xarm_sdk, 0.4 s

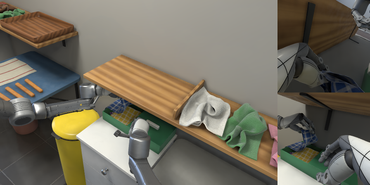R 689 -121 893, 15 50 -85, 91 26 32, 24, tips 15 31 134, 25 71 136, 6 71 135, -11 44 72. L 839 43 924, 70 -56 -44, -8 56 -83, 0, tips 17 -42 135, 26 -54 136, 7 -54 135, -11 -47 60. Base. Camera 162 -572 1637, 62 51 -60, 67 -74 7
right.set_servo_cartesian([689.0, -120.7, 892.9, 159.7, -24.9, 114.8])
right.set_gripper_position(196)
right.move_thumb(15.3, 30.5, 134.0)
right.move_index(25.5, 70.8, 135.7)
right.move_middle(6.5, 70.5, 135.3)
right.move_ring(-10.7, 43.6, 71.5)
left.set_servo_cartesian([838.8, 43.3, 923.6, -118.2, 20.1, -139.1])
left.set_gripper_position(0)
left.move_thumb(17.1, -42.3, 135.2)
left.move_index(26.1, -53.6, 135.6)
left.move_middle(7.3, -53.5, 135.3)
left.move_ring(-10.9, -47.0, 60.4)
base.move(0.0, 0.0, 0.0)

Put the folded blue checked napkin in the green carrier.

right.set_servo_cartesian([689.0, -120.8, 892.8, 159.7, -24.9, 114.8])
right.set_gripper_position(199)
right.move_thumb(15.0, 30.0, 134.0)
right.move_index(25.4, 70.7, 135.7)
right.move_middle(6.5, 70.6, 135.3)
right.move_ring(-10.7, 43.6, 71.6)
left.set_servo_cartesian([840.0, 32.2, 916.5, -121.0, 22.1, -139.7])
left.move_thumb(19.8, -67.5, 124.6)
left.move_index(21.7, -40.4, 129.8)
left.move_middle(5.6, -43.0, 129.5)
